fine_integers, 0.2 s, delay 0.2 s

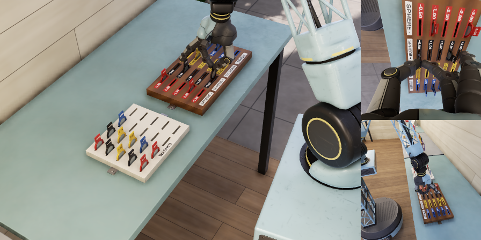R 500 -404 91, 11 -2 -99, 98 -14 11, 0, tips 0 -12 175, 30 100 175, 0 9 177, -30 99 175. Camera 69 738 996, 32 -65 -69, -91 -41 -4
50002,-40401,9130,23073,20052,1041,0,0,-1225,17515,3034,9965,17481,0,926,17729,-3034,9947,17483

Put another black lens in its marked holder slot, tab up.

49962,-40501,7495,23073,20051,1041,0,0,-443,17165,3034,9934,17498,0,-274,17171,-3034,9922,17497
